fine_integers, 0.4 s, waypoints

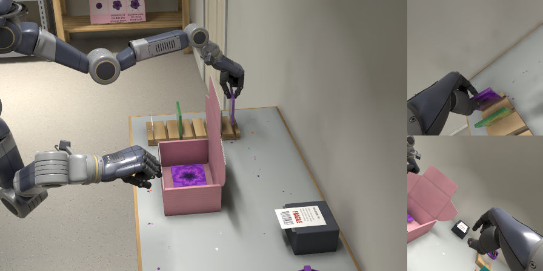R 457 -280 253, 60 16 -79, 76 20 62, 9, tips 15 29 124, 15 63 125, 6 44 75, -10 40 66, -22 39 60. L 747 307 140, 1 1 -100, -100 1 -1, 0, tips 15 -38 124, 17 -56 125, 7 -44 69, -10 -40 61, -21 -39 55. Base. Camera 426 -1377 1041, 11 84 -53, 99 -13 0
45657,-27953,25269,16109,20978,7219,917,1472,2941,12449,1521,6348,12503,615,4367,7457,-972,4003,6628,-2171,3909,5951,74707,30749,13974,-21990,22300,15,0,1497,-3817,12386,1651,-5624,12492,652,-4378,6896,-961,-3955,6123,-2054,-3905,5519,0,0,0

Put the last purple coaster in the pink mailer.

45624,-27982,25268,16120,20978,7237,927,1483,2883,12423,1489,6416,12511,608,4353,7451,-973,4007,6643,-2158,3908,5955,69670,27663,22183,-19446,24469,1281,0,1599,-4844,12053,1748,-4668,12155,653,-4382,6551,-959,-4008,5782,-2059,-3927,5284,-1,16,0
